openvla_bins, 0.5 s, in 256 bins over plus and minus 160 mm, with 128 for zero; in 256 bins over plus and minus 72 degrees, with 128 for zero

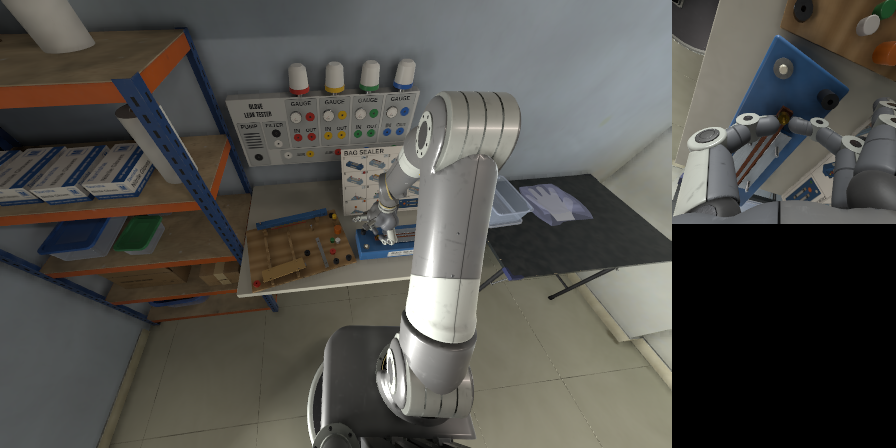R 171 47 923, -2 60 80, -59 -65 48, 11, tips 0 -18 158, 30 117 163, 0 16 160, -30 115 165. Base. Camera 1683, 0 -61 -79

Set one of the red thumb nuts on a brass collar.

128 128 128 128 128 128 41 128 125 128 128 134 123 128 132 128 128 134 122 128 128 128
